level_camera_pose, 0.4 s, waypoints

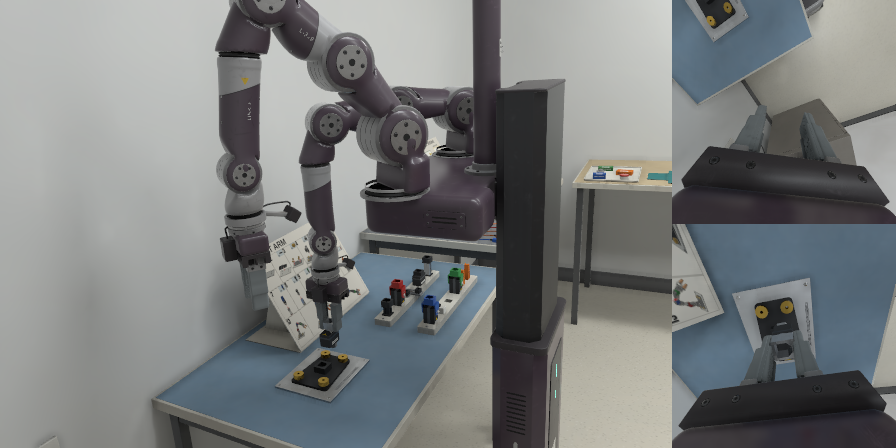R -64 633 1251, 1 100 0, 86 -1 -50, 28. L -172 390 899, 0 100 1, 37 1 -93, 48. Base. Camera 762, -2 29 96, 100 8 0
R484658563501600500586499450028 L457597475500600501537501407048 B500500500

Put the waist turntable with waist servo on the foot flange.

R478660558501600500586499450018
